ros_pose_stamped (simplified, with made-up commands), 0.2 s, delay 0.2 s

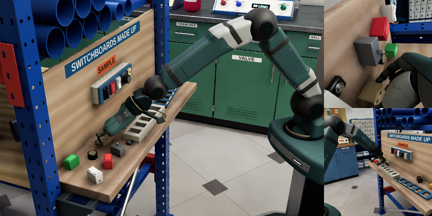R 721 -135 883, 33 -57 -75, 85 53 -3, 32, tips 15 14 125, 15 80 126, 7 44 74. Base. Camera 910 936 1551, -30 -83 -47, -94 34 -1
pose: {position: {x: 0.7211, y: -0.1352, z: 0.8830}, orientation: {x: 0.448, y: 0.822, z: -0.183, w: 0.300}}
gripper: {position: 0.0324}
thumb: {thumb_x: 0.0148, thumb_y: 0.0143, thumb_z: 0.1246}
index: {index_x: 0.0147, index_y: 0.0797, index_z: 0.1258}
middle: {middle_x: 0.0065, middle_y: 0.0437, middle_z: 0.0738}
base: {forward: 0.0000, left: 0.0000, turn_left: 0.000}

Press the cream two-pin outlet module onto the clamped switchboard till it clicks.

pose: {position: {x: 0.7216, y: -0.1370, z: 0.8845}, orientation: {x: 0.471, y: 0.816, z: -0.169, w: 0.290}}
gripper: {position: 0.0198}
thumb: {thumb_x: 0.0149, thumb_y: 0.0219, thumb_z: 0.1246}
index: {index_x: 0.0147, index_y: 0.0681, index_z: 0.1258}
middle: {middle_x: 0.0065, middle_y: 0.0438, middle_z: 0.0733}
